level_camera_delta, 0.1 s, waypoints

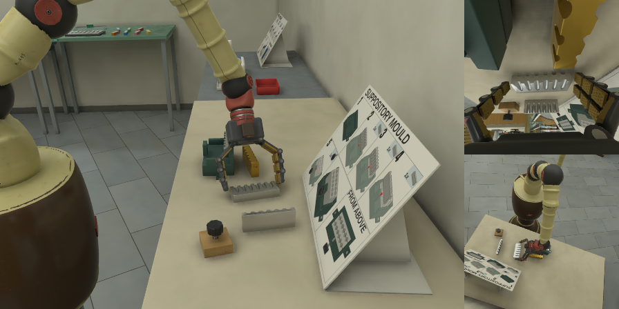R 43 528 867, 13 82 -56, 98 -1 22, 132. Base. Camera 1426, -1 45 90, 100 2 0

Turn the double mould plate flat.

R500500500500501500476 B500501500
